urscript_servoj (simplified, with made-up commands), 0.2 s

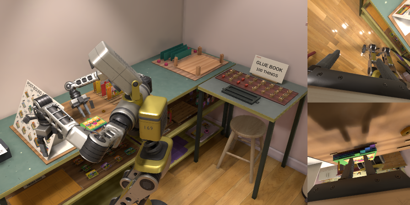R joints 87 34 -109 59 -46 100 -129, 437 -210 64, -61 35 -71, -51 -86 1, 29. L joints 23 117 6 116 127 -104 26, 271 379 329, 0 0 -100, 0 -100 0, 110. Torso joints 370. Base. Camera -422 1243 1185, 23 -81 -54, -96 -27 -1
right: servoj([1.5176, 0.5971, -1.9048, 1.0265, -0.8056, 1.7374, -2.2471])
right: rq_move(187)
left: servoj([0.3962, 2.0443, 0.1001, 2.0211, 2.2121, -1.8089, 0.4577])
left: rq_move(0)
set_torso([0.370])
set_base([0.000, 0.000, 0.0000])

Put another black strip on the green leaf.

right: servoj([1.5632, 0.6584, -1.9108, 1.0645, -0.8573, 1.7014, -2.2143])
left: servoj([0.3954, 2.0448, 0.1007, 2.0209, 2.2124, -1.8087, 0.4578])
set_base([0.000, 0.000, -0.0002])
